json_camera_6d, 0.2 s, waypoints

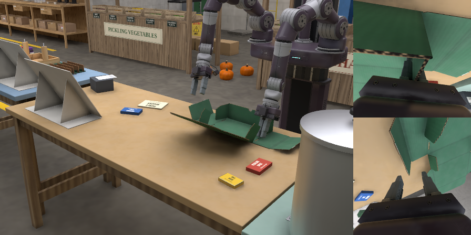R 102 -123 1774, -19 96 -20, 68 -2 -73, 50. L 365 73 1578, -27 96 3, 69 22 -69, 8. Base. Camera 662, 0 -93 -36
{"right": {"position": [0.102, -0.123, 1.774], "rotation": [0.705, 0.276, 0.653, 0.683, -0.017, -0.730], "gripper": 0.050}, "left": {"position": [0.365, 0.073, 1.578], "rotation": [0.673, 0.162, 0.722, 0.690, 0.216, -0.691], "gripper": 0.008}, "base": [0.000, 0.000, 0.000]}

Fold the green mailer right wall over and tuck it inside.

{"right": {"position": [0.094, -0.097, 1.792], "rotation": [0.746, 0.268, 0.609, 0.657, -0.145, -0.740], "gripper": 0.050}, "left": {"position": [0.365, 0.076, 1.579], "rotation": [0.672, 0.164, 0.722, 0.691, 0.210, -0.692], "gripper": 0.008}, "base": [0.000, 0.000, 0.000]}
